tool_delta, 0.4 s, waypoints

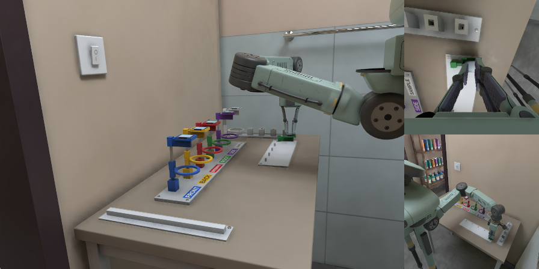R 338 266 1174, 0 100 0, 96 0 -27, 13. Base. Camera 324, -1 22 97, 100 5 0

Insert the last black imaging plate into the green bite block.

R500500516 B500500500
